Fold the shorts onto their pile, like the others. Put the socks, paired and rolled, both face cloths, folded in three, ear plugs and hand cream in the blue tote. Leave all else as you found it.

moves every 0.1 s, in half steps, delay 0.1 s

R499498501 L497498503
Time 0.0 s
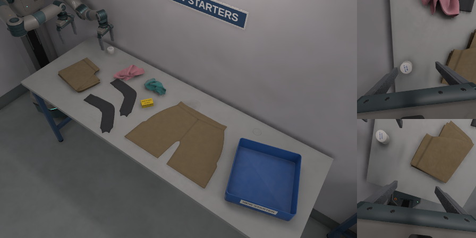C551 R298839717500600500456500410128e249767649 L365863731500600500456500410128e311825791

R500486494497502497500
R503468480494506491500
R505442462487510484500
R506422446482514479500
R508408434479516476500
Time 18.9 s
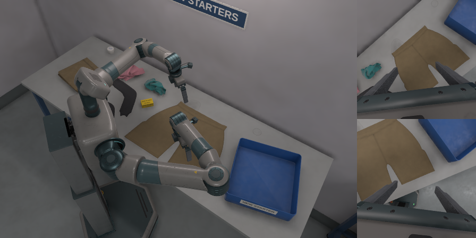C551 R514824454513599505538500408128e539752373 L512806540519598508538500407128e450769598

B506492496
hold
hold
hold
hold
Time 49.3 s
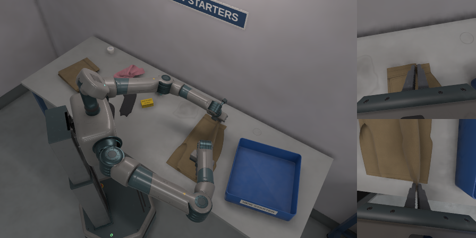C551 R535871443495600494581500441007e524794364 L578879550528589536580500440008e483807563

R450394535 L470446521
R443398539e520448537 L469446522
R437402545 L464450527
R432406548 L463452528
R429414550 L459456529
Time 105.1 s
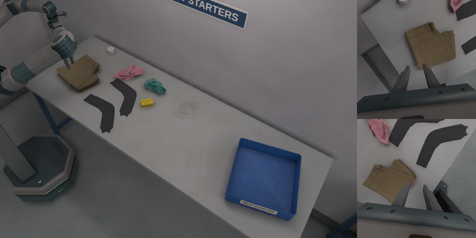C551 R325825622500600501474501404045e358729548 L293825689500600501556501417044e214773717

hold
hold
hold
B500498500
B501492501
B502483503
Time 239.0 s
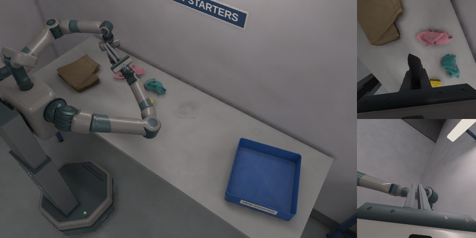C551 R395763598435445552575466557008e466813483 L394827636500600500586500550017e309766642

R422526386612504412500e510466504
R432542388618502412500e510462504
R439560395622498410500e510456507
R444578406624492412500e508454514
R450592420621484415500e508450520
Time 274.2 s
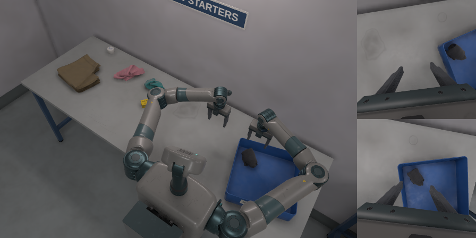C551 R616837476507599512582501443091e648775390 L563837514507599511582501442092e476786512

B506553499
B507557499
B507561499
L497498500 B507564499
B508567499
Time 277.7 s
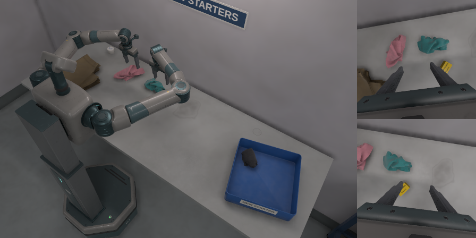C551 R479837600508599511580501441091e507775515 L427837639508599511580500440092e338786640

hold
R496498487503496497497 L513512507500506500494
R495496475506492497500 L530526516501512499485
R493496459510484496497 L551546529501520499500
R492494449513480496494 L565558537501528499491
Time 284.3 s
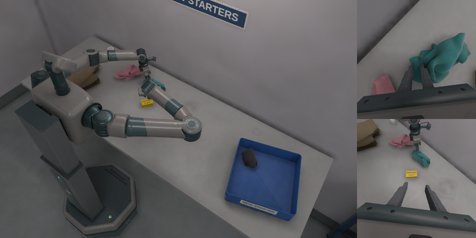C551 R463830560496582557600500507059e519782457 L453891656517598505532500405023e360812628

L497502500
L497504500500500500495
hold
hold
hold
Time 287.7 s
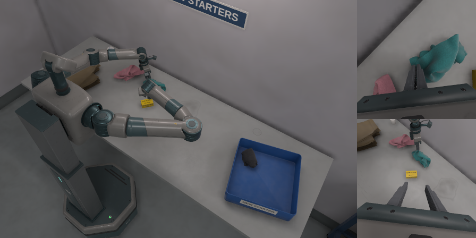C551 R463830560496582557600500507059e519782457 L454886656517598505532500405003e360811628

L507410487
L504410487
L500410489
L497410489e504450510
L494410489500500500500
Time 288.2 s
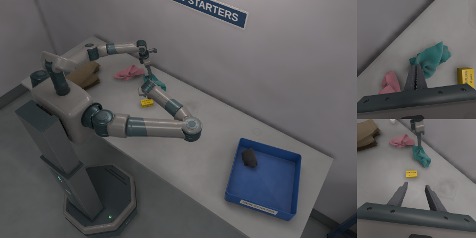C551 R463830560496582557600500507059e519782457 L455869653517598506532500405003e360803631

L493410490501500499500
L492410489501500496500
L489410489501500496500
L487410490501500493500
L483410489
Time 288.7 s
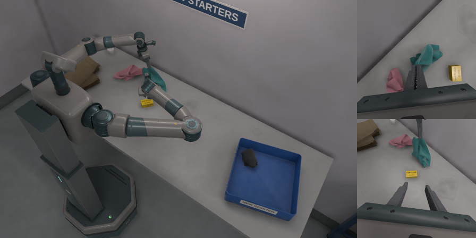C551 R463830560496582557600500507059e519782457 L454851651519598507532501405003e358794634

L483410486501500493500
L480412486
L479414487503500494500e477454511
Re500496500 L477412486e479452510
L476414484500500494500
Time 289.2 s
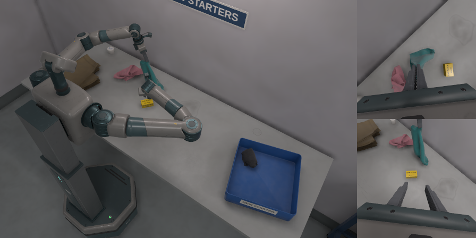C551 R463830560496582557600500507059e519782457 L451833649523597509533501405003e353786636

L475412483500500494500
L473414481501500493500
L470416481
L470414481503500494500
L470416481501500493500
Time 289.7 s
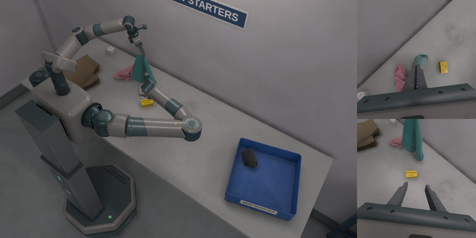C551 R463830560496582557600500507059e519781457 L446816646527596510533501406003e347778638

L469416480501500493500
L463418480501500493500
L461422477501500493500
L456424476503502492500
L452426474503500492500
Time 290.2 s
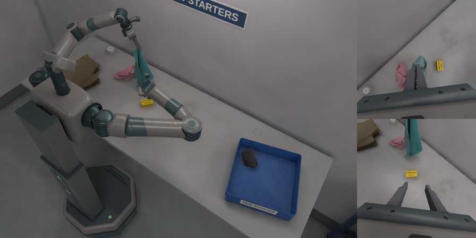C551 R463830560496582557600500507059e519781457 L440800642532594512533500406003e342771639

L449428474503500492500e455470505
L448430473501500493500e456468504
L445432473501500493500
L445434473501500493500
L452446477501500493500
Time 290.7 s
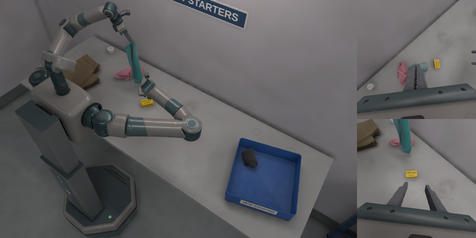C551 R463830560496582557600500507059e519781457 L430786637537592514533501406003e332764640

L462460481
L476474487
hold
hold
R499498499
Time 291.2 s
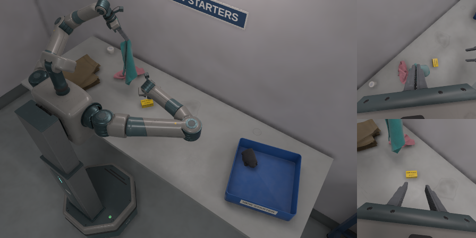C551 R463830560496582557600500507059e519781457 L425779634540591514533500406003e327761641

hold
hold
hold
hold
hold
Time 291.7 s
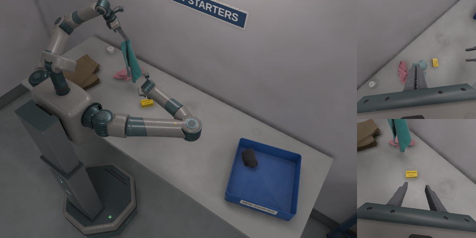C551 R463830560496582557600500507059e519781457 L425779634539591514533500406003e327761641

hold
hold
hold
hold
hold
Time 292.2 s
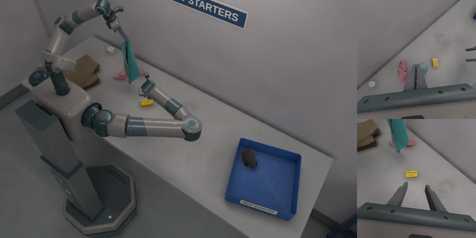C551 R463830560496582557600500507059e519781457 L425779634539591514533500406003e327761641

hold
hold
hold
hold
hold
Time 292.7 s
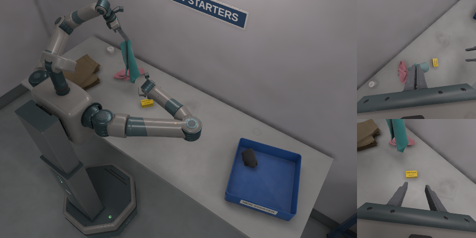C551 R463830560496582557600500507059e519781457 L425779634539591514533500406003e327761641

hold
hold
hold
hold
hold
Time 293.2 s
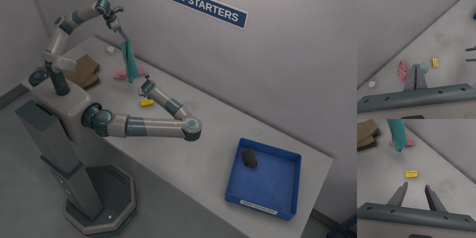C551 R463830560496582557600500507059e519781457 L425779634539591514533500406003e327761641

hold
hold
hold
hold
hold
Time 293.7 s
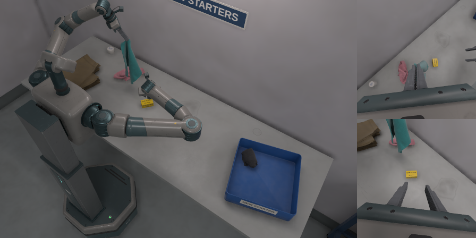C551 R463830560496582557600500507059e519781457 L425779634539591514533500406003e327761641

hold
hold
hold
hold
hold
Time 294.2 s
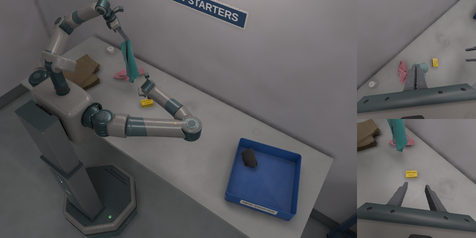C551 R463830560496582557600500507059e519781457 L425779634539591514533500406003e327761641

hold
hold
hold
hold
hold
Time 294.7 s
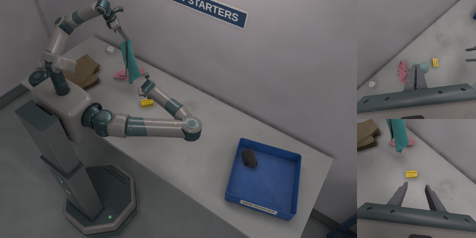C551 R463830560496582557600500507059e519781457 L425779634539591514533500406003e327761641

hold
hold
hold
hold
hold
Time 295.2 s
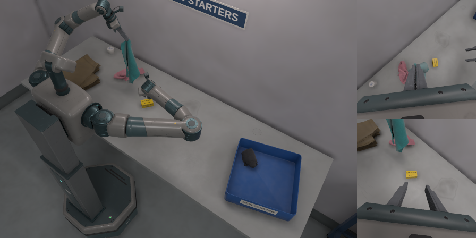C551 R463830560496582557600500507059e519781457 L425779634539591514533500406003e327761641

hold
hold
hold
hold
hold
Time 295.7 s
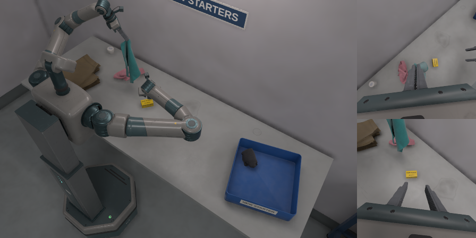C551 R463830560496582557600500507059e519781457 L425779634539591514533500406003e327761641

hold
hold
hold
hold
hold
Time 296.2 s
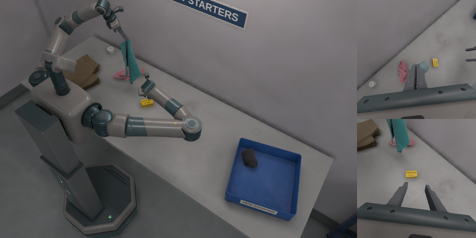C551 R463830560496582557600500507059e519781457 L425779634539591514533500406003e327761641

hold
hold
hold
hold
hold
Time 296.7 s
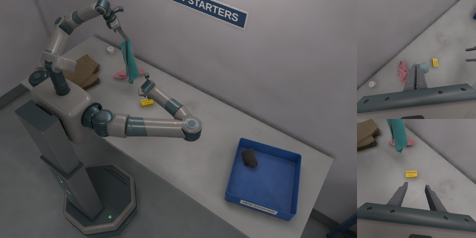C551 R463830560496582557600500507059e519781457 L425779634539591514533500406003e327761641

hold
hold
hold
hold
hold
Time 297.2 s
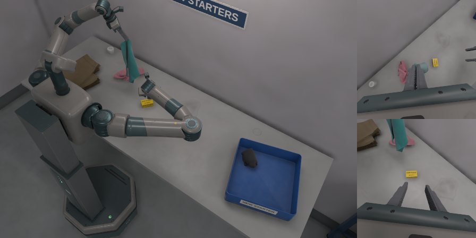C551 R463830560496582557600500507059e519781457 L425779634539591514533500406003e327761641

hold
hold
hold
hold
hold
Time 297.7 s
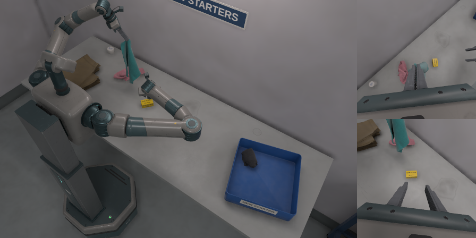C551 R463830560496582557600500507059e519781457 L425779634539591514533500406003e327761641

hold
hold
hold
R491508517506494500504
R488520540510488501509
R482534568516482502500
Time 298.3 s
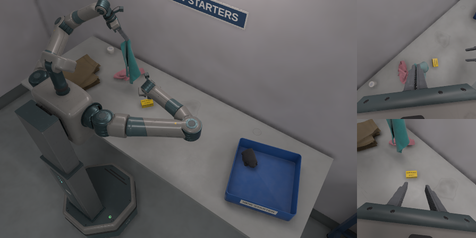C551 R463830561496582557600500507060e519781457 L425779634539591514533500406003e327761641

R478542586518476502500
R471544590523474503500
R468538585528476506500
R464528572534478509500
R461518561537480512503
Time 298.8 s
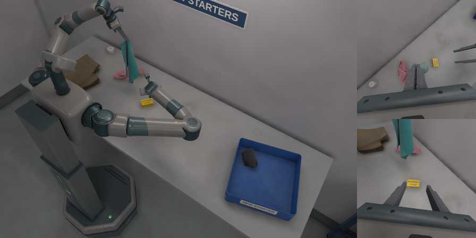C551 R459839576485574566597500522068e519791464 L425779634539591514533500406003e327761641

R459512552538480513500
R457510551541482513500
R457510548541482513500
R457510545539482514500
R464508538534484512500
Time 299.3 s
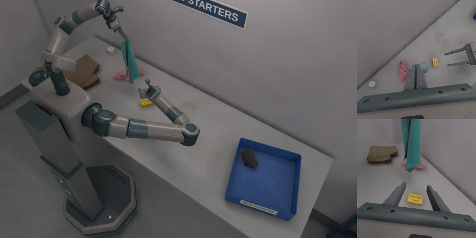C551 R451842588469553579593501536071e517803464 L425779634540591514533500406003e327761641

R471506528525488509500
R481502515517494506500
hold
hold
hold
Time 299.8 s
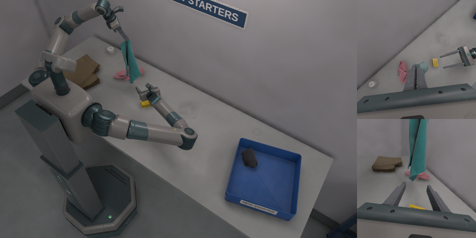C551 R446844594460537584590500543071e515812464 L425779634539591514533500406003e327761641

hold
hold
hold
hold
hold
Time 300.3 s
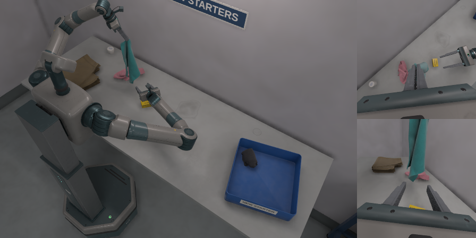C551 R446844594460537584590500543071e515813464 L425779634539591514533500406003e327761641

hold
hold
hold
R484496498500500500497
R469492500501502499492
R448488501503504500500e486544525
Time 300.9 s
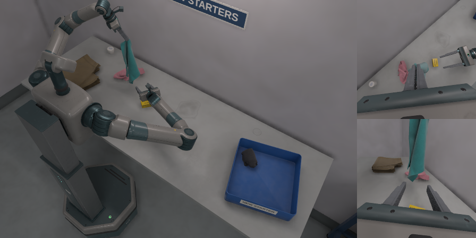C551 R446844594460537584590500543070e515813464 L425779634539591514533500406003e327761641

R435484505504506501495
R429484511506508503500
R426484516506510503494
R429486522506510503500
R430486526506510503494e447588560
